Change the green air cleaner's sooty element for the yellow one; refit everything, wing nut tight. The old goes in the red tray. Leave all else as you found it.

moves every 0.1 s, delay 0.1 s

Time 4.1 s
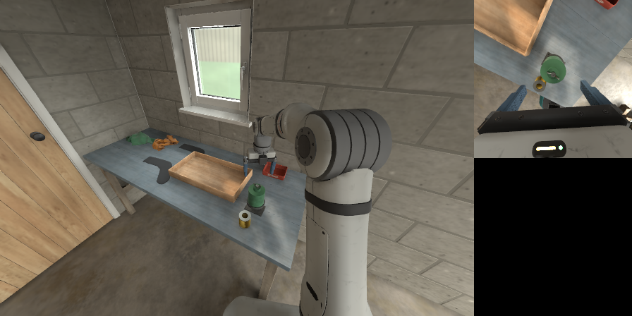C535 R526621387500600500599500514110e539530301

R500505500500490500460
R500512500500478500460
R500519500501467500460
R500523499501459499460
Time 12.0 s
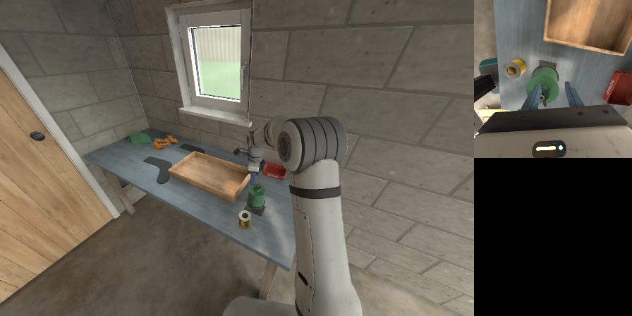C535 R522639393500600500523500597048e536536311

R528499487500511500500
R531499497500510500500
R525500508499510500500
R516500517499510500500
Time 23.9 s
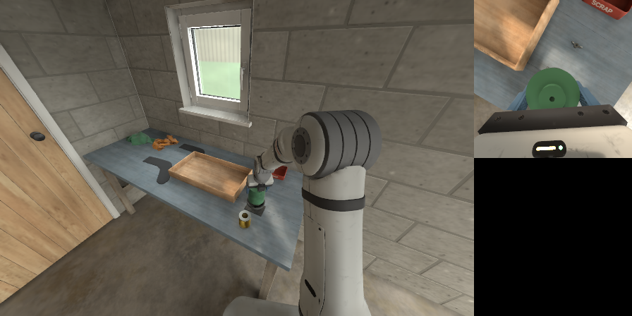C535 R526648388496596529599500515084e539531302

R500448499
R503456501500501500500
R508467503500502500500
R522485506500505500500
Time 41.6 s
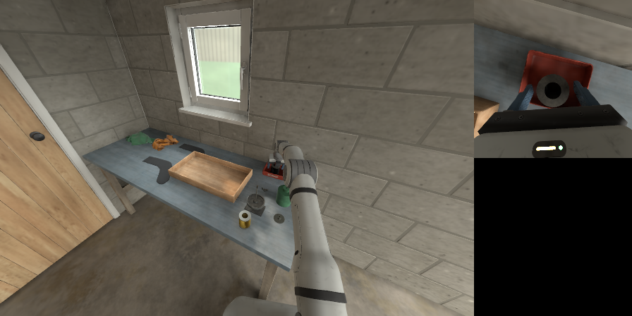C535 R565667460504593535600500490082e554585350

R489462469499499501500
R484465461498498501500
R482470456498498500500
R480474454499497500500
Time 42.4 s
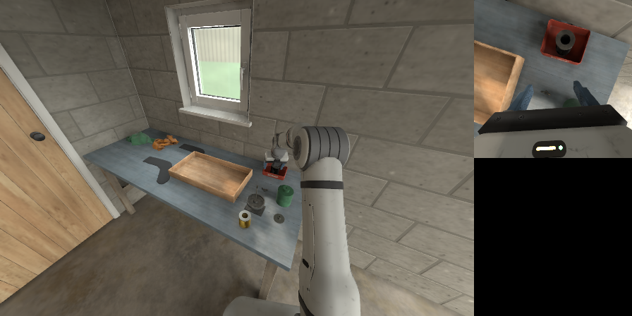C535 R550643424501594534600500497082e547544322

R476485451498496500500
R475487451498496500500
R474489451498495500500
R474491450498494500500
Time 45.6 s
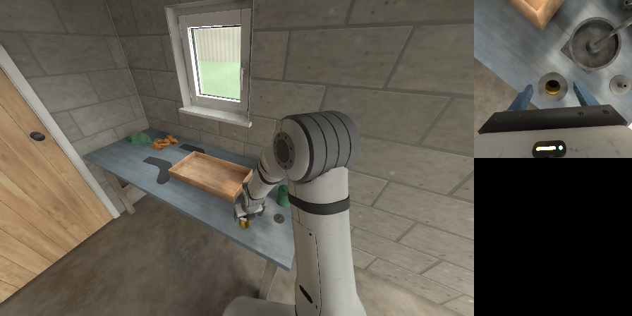C535 R511669363492596526595500530082e530532303

R500507501
R500502500
hold
hold
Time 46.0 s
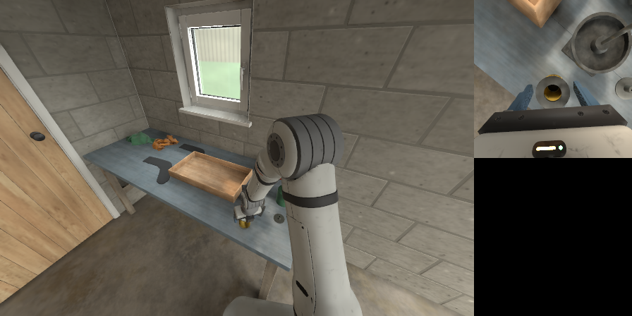C535 R511673364492596527595500530082e529535307

R500500500500500500460
R500500500500500500460
R500500500500500500460
R500500500500500500460
R500500500500500500460
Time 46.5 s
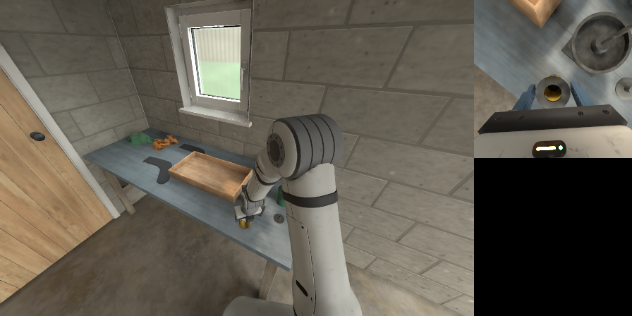C535 R511673364492596527595500530065e529535307

R500500500500500500460
R500500500500500500490
R500500500500500500490
R500500500500500500490
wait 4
R500487500
R500473500
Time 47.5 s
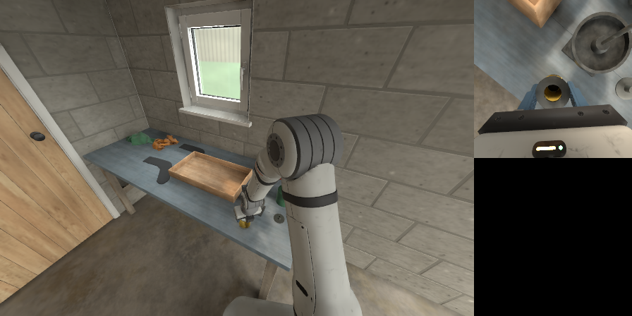C535 R511673364492596527595500530057e529535307

R501458501
R502450503
R504446507500501500500
R507446510499503500500
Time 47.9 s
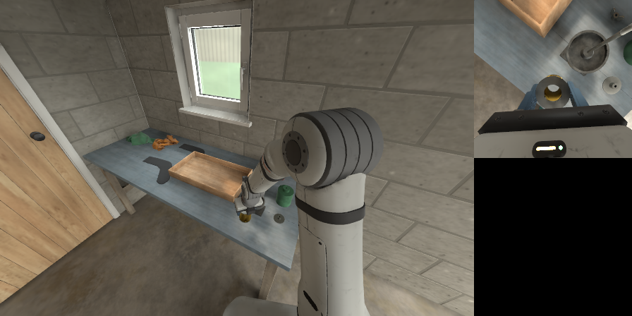C535 R512655365492596527595500530057e535526291

R510448515499504500500
R512451519500504500500
R516455525500505500500
R520462531500506500500
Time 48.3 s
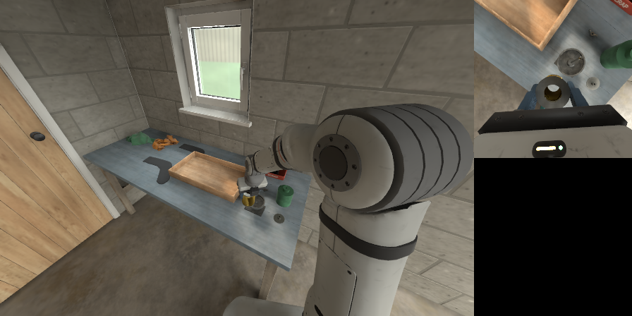C535 R516633372493596527597500524057e539523283

R523476535500506500500
R522490535500506500500
R516503525501505499500
R508511513
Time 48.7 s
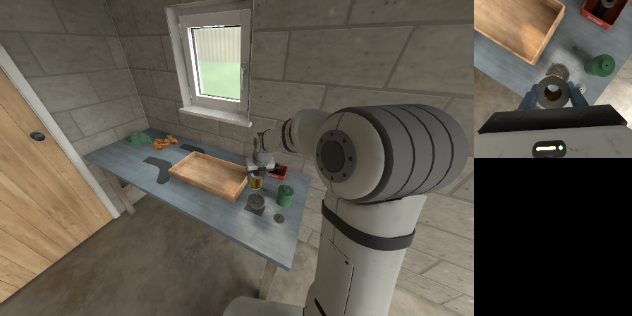C535 R525624387495596527599501516057e540525290

R502509503
hold
hold
R500500500
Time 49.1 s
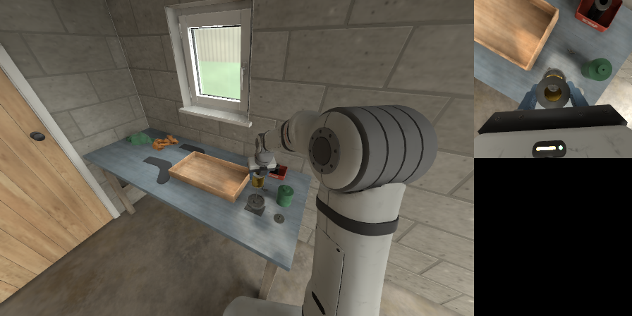C535 R526627388496596528599500515057e540526292

R500502500
R500510500
R500520500
R500528500
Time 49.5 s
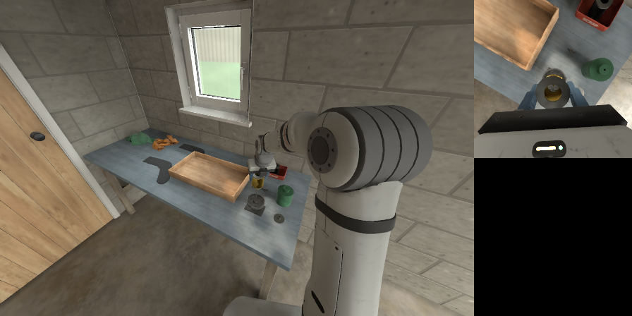C535 R526630388496596528599500515057e540526293

R500532500
R500534500
R500534500
R500532500
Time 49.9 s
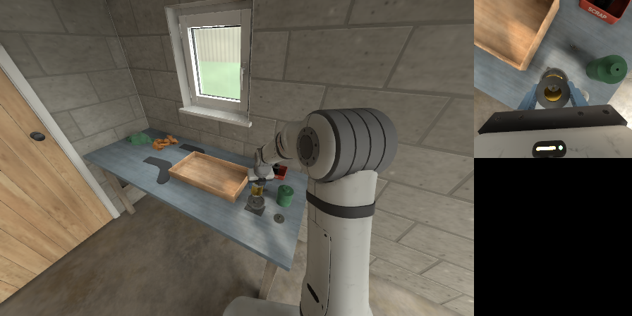C535 R526646388496596528599500515057e539530301

R500530499
R500523500
R500517500
R500513499
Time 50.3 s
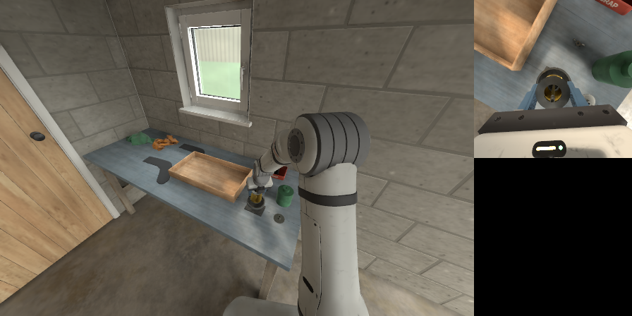C535 R526656388496596528599500515057e538533307

R500510499
R500505500
R500501500
hold
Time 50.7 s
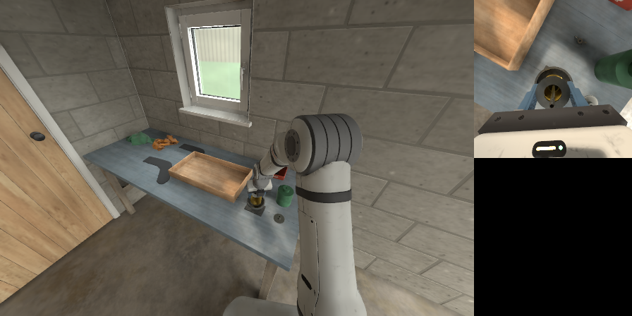C535 R526659388496596528599500515057e537535309

hold
R500500500500500500525
R500499500
hold
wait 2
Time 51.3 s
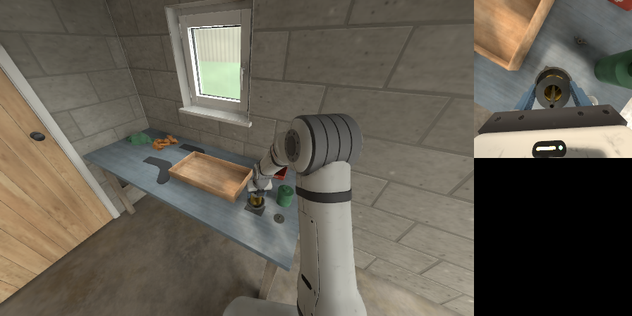C535 R526659388496596528599500515075e537535309

hold
hold
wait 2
R501489497
R502477493
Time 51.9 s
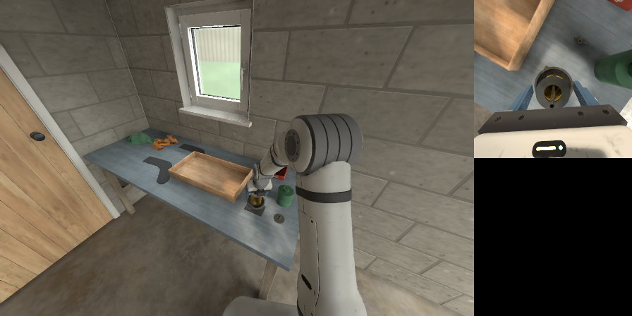C535 R526658388496596528599500515082e538534308

R506467486500501500500
R511466481500503500490
R522477476500505500500
R533492473499507500461
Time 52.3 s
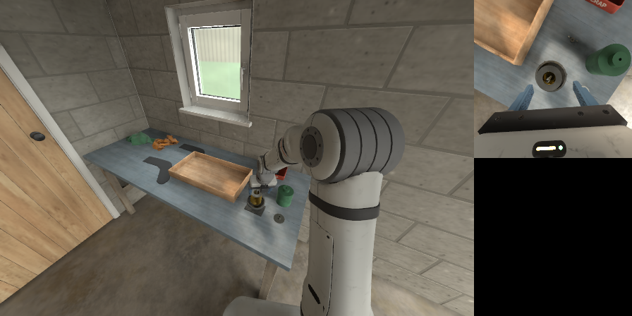C535 R530646382497596528599500512076e540529298

R538508473499508500500
R539520476500509500477
R537529479500509500500
R534535484500509500500
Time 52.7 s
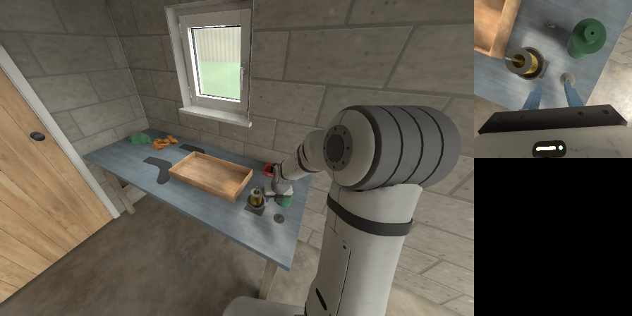C535 R548652370500596528600501498040e546526293

R525539491499507499500
R516540499500504499500
R508532504500502500500
R504522504500501500500
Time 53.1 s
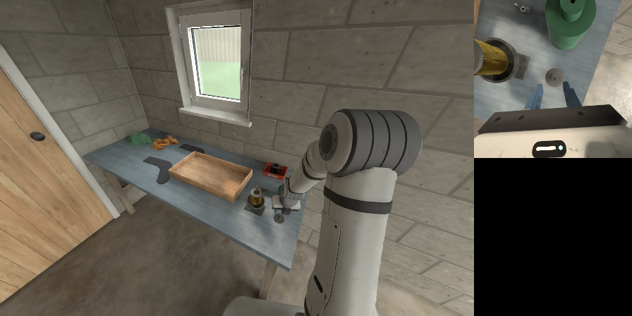C535 R555668369502596527600500491040e549532305

R501511503
hold
hold
hold
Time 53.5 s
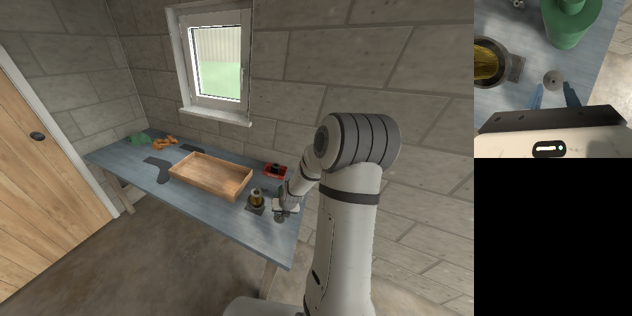C535 R555671370502596528600500491040e550534308

R500506502
R500513503
R501518504
R501518504
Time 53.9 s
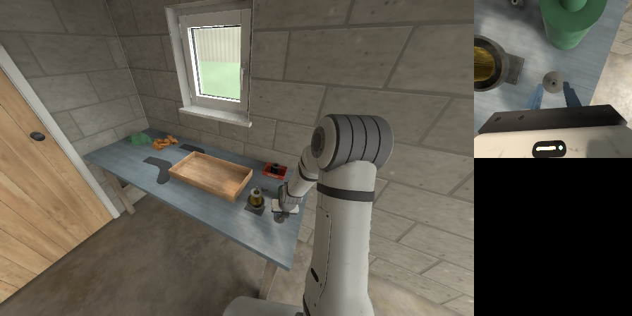C535 R556676371502596528600500491040e550536312

R501515504
R500510503
R500505501
hold
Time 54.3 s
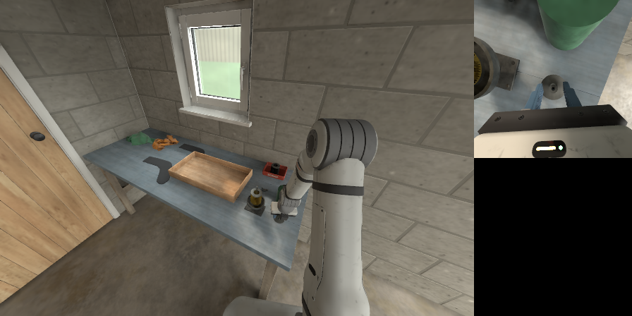C535 R556680372502596527600500491040e551539316

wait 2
R500499500500500500460
hold
R500500500
hold
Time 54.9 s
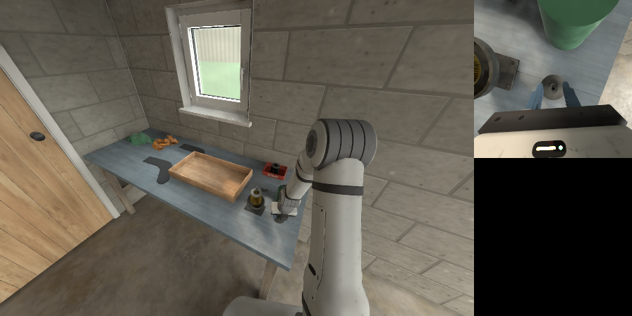C535 R556680372502596528600500491030e551540317

hold
hold
hold
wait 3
R500487500
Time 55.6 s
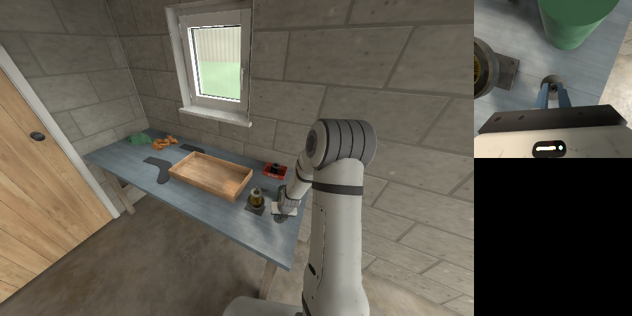C535 R556680372502596528600500491017e551540317

R499472500
R498457500
R496449502500499500500
R490446506500497500500
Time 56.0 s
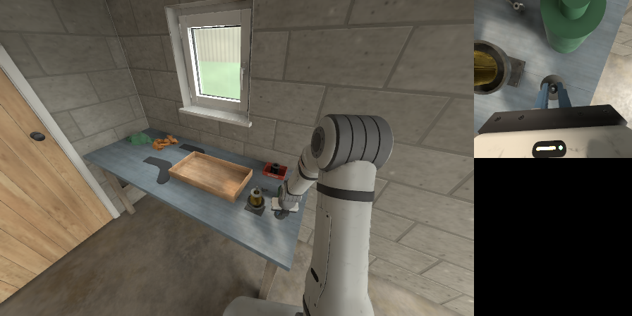C535 R555670372502596528600500491017e550534308

R483448509500496500500
R476452513500494500500
R471456517500493500500
R465462521500492500500
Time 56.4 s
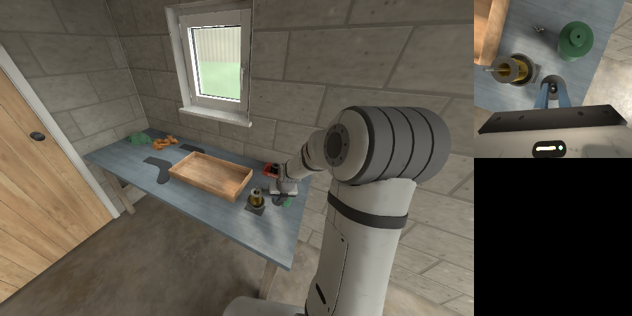C535 R549648376501596528600500497017e546526293

R461469523500491501500
R461478523500491501500
R464487521500492500500
R475500514500494500500
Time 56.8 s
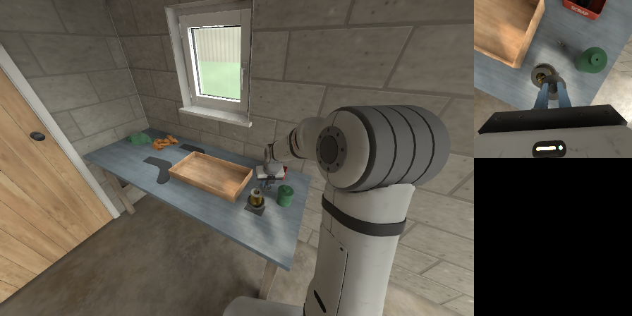C535 R531634386497596528599500510017e541527293

R487509507
R496508503
R499503501
hold
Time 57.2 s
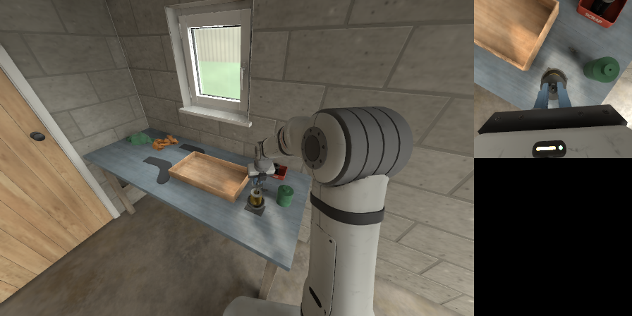C535 R526636389496596527599500514017e539528296

hold
R501500498
R500500497
R500502497
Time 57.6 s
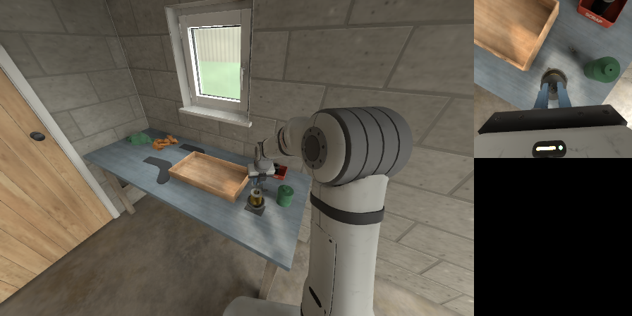C535 R526636388496596528599500514017e539528296

R500505499
R500506500
R500505500
hold
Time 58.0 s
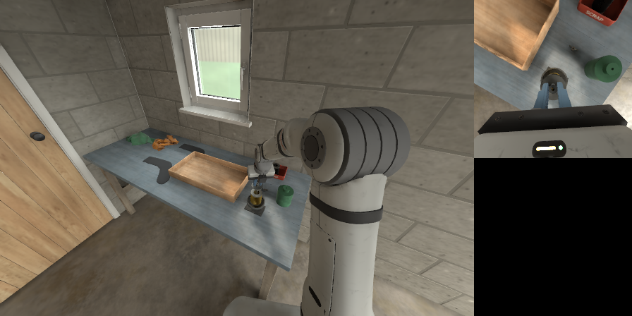C535 R526638388496596527599500514017e539528297

R500501500
hold
hold
R500508500
R500516500
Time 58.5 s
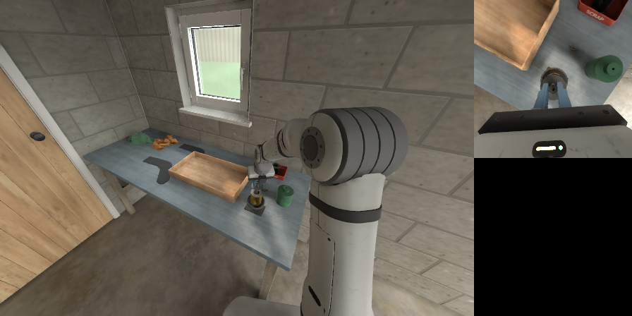C535 R526640388496596528599500514017e539528298

R500520500
R500519500
R500515500
R500511500
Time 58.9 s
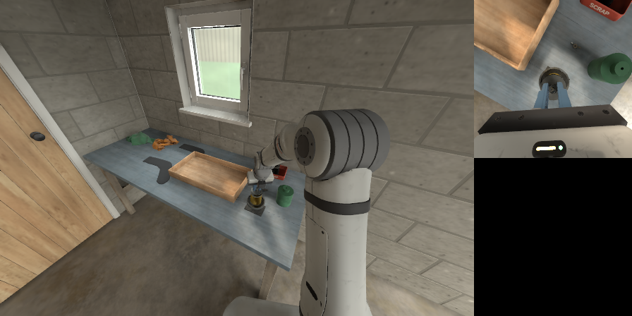C535 R526647388496596527599500514016e539530301

R500505500
hold
hold
R500500500500500500524
R500499500
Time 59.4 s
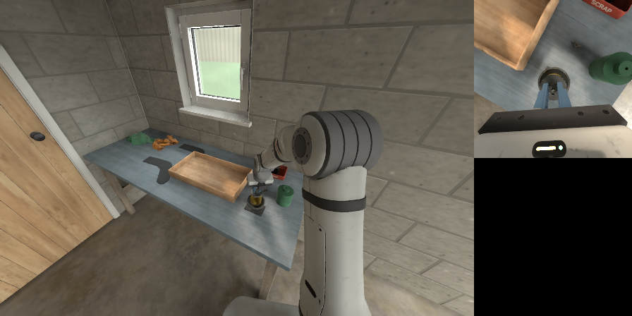C535 R526649388496596528599500514016e538531303

hold
hold
hold
hold
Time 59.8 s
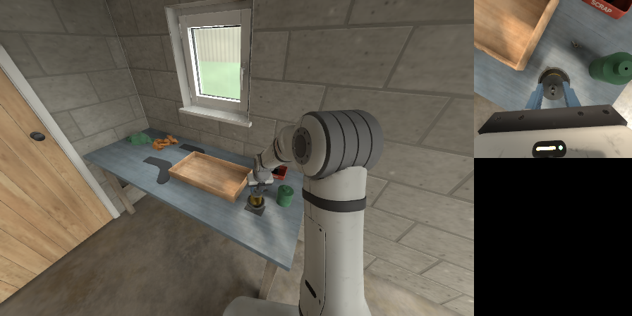C535 R526649388496596528599500514041e538531303

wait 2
R501487496500500500540
R502474492500500500540
R506461489500501500540
R512457489500502500540
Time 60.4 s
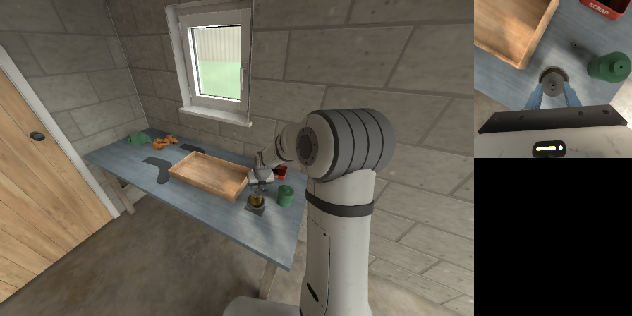C535 R526644387496596528599500514044e539529298

R525466494500505500540
R537482500500508500540
R545502508500510500539
R548517513500511500500
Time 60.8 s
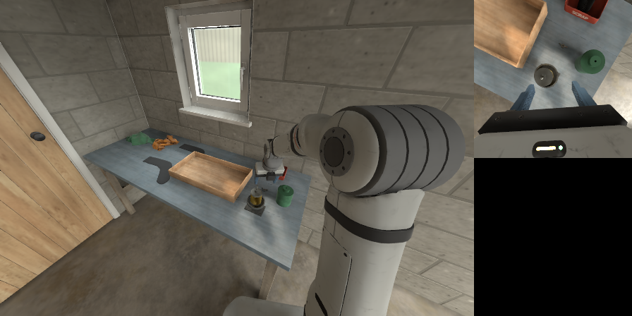C535 R539630385498596528600500505084e544525290

R547527515501510500500
R543531516501509499500
R539534516501508499500
R534534515501507500500
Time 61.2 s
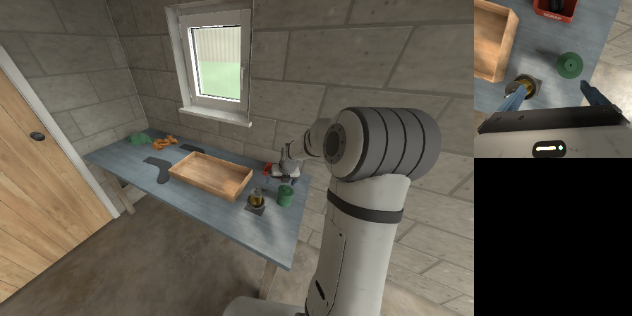C535 R556640390502596529600500493110e548529299

R524529512500505500500
R514520508500503499500
R506511504
hold
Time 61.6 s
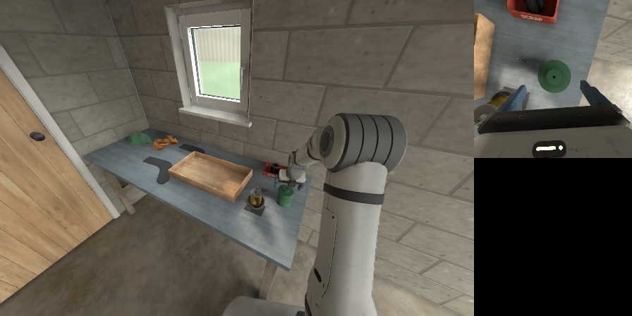C535 R566652396504596528599500485110e553535309

hold
hold
hold
R500508502
R501518505
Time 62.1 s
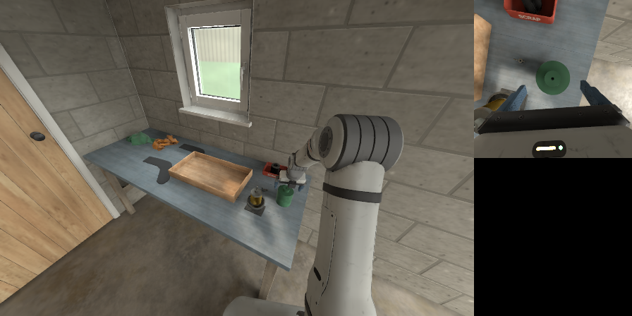C535 R567653396505596529599500485110e553535310

R501525508
R502527509
R501526508
R501524507
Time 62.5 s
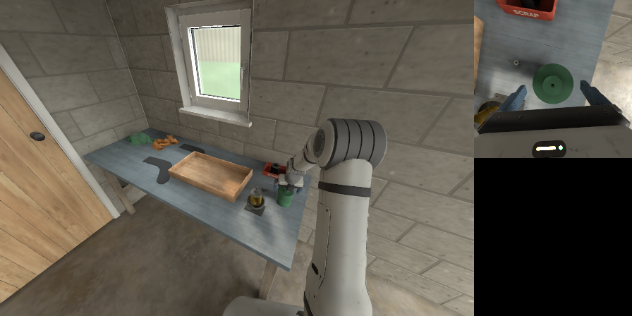C535 R567662399505596529599500485110e554540317

R501519505
R501513503
R500506501
hold
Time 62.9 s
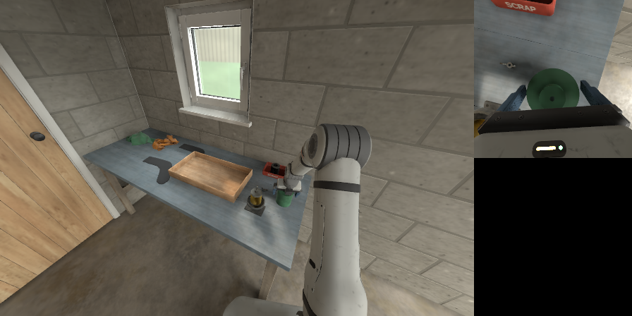C535 R568671401505596529599500485110e555545323

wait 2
R501500500500500500460
R500500500500500500460
R500500500500500500460
hold
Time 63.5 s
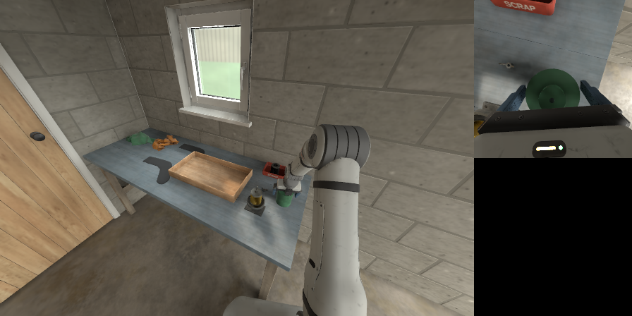C535 R567671401505596529599500485110e555545323

R500500500500500500460
R500500500500500500460
R500499500500500500460
R500499500500500500460
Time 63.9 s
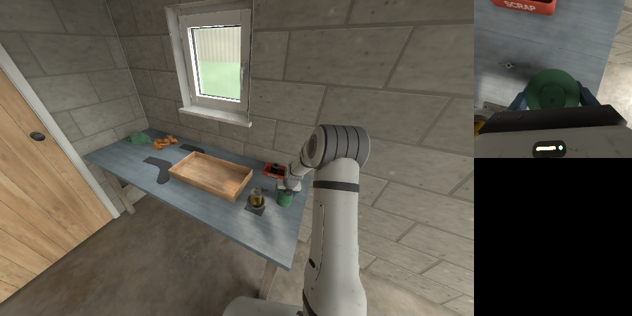C535 R568671401505596529599500485084e555545323

R500499500500500500490
R500499500500500500490
R500499499501500500490
hold
R500500500500500500500
R500500500
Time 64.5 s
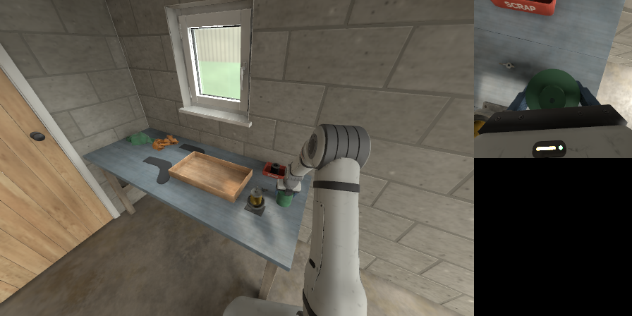C535 R568671401505595529599500485084e555545323

hold
hold
hold
R500488500
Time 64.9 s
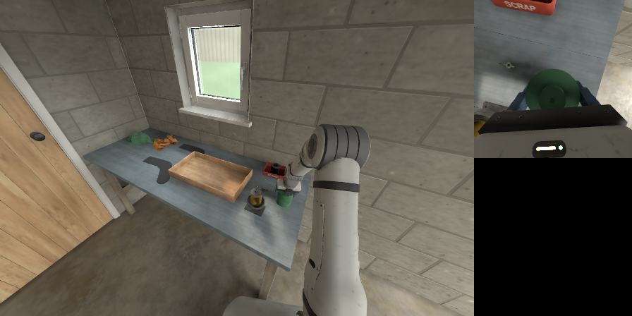C535 R568671401505596529599500485084e555545323

R500474500
R498459499
R495451498500499500500
R488448497500498500500
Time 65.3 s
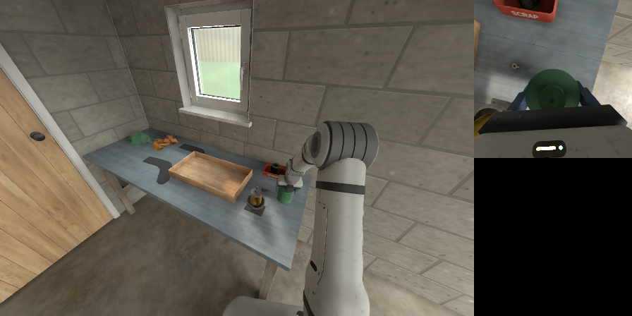C535 R567662401505596529599500485084e554541318

R481450494500497500500
R474454492500495500500
R468458490500493500500
R463463489500493501500
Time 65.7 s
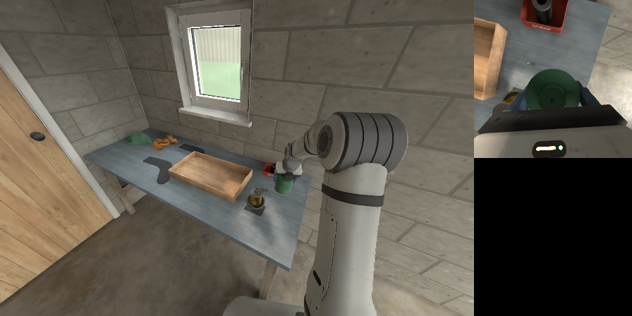C535 R560641399504595530599500489084e550532305

R459467488499492501500
R456472487499491500500
R454477487500490500500
R455485487500490500500
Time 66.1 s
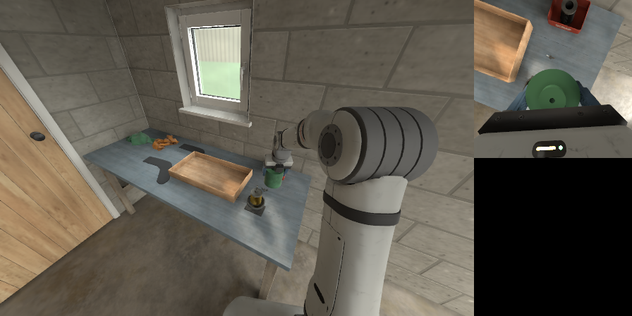C535 R543627394500596529600500501084e544527294

R460493488500491501500
R473502492500494501500
R487508496
R496508499500499500500
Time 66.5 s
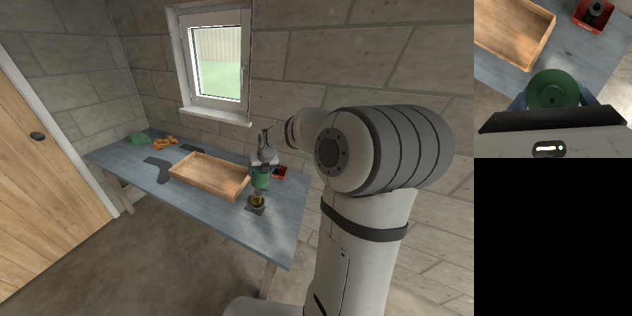C535 R527623389496596529599500513084e541525289

hold
hold
hold
R500511500
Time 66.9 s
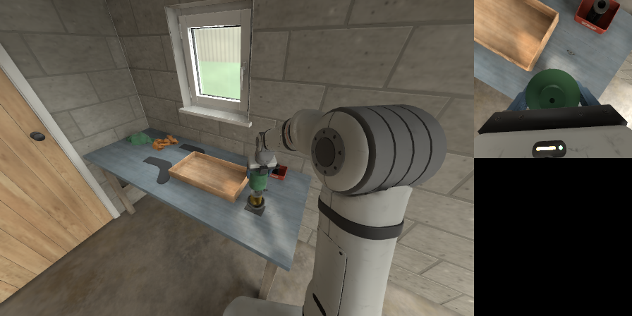C535 R526625388496596529599500514084e540525290

R500523500
R500533500
R500537500
R500535500
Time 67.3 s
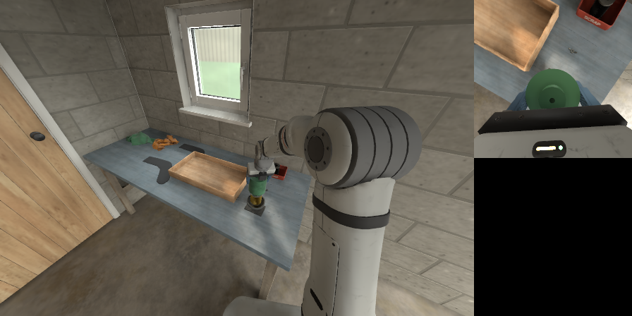C535 R526636389496596529599500514084e540527294

R500530500
R500521499
R500513499
R500509500
